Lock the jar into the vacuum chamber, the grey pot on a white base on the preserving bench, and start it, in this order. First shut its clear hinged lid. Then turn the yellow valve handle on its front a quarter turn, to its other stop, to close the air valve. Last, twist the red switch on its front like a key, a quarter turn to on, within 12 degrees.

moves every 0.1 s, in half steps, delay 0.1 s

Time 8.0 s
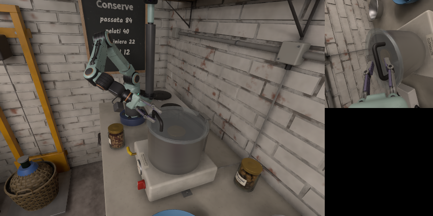C528 R495573372583555493445581480028e437521432

R407582534516476505500
R413612533519472506500
R420630529522468507500
R425636525523466508500
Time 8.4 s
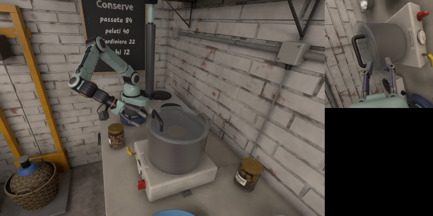C528 R479587377582557509446581480032e429532426

R425640522523466508500
R430642522523466508500
R438644524522468507500
R454636529519472506500
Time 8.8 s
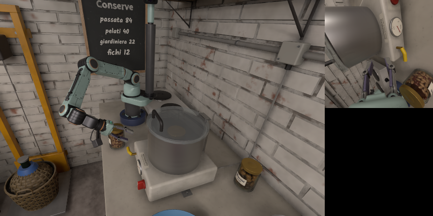C528 R467611381575558533446582480032e422555417

R487614534514480506500
R514586535509488504500
R529554528504494503500
R524530519
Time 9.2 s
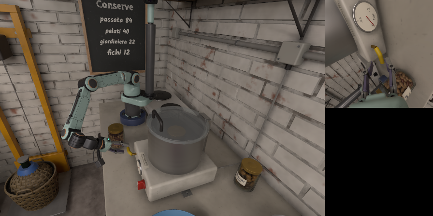C528 R465631387569556546446582480032e426565413

R514512509
hold
hold
R500500500
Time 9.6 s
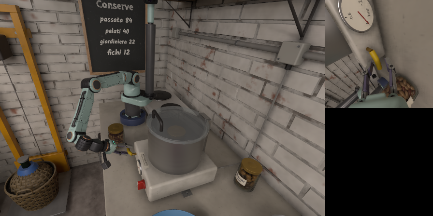C528 R467633388569556546446582480032e428564412

hold
R500500500500500500468
hold
hold
hold
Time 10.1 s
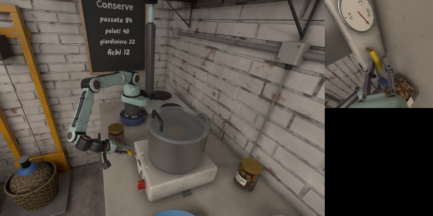C528 R467632389569556546447582480014e428564412

hold
hold
R498500501504502503500
R498496501512510505500
R500488500525520512500
